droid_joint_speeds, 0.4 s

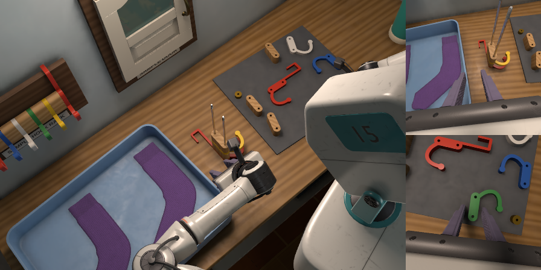R joints 31 103 -74 127 -133 39 67, 309 -462 24, 32 -9 -94, -27 -96 0, 42. L joints 85 18 -97 122 -134 85 92, 438 -18 155, 56 -16 -82, -27 -96 0, 39. Torso joints 398. Base. Camera 98 384 1331, 33 -34 -88, -81 -59 -8

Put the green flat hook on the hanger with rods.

[0.00, 0.00, -0.01, 0.00, -0.01, 0.00, 0.01, 1.00, 0.00, 0.00, 0.00, 0.00, 0.00, 0.00, 0.00, 0.70, 0.000, 0.000, 0.000, 0.000]
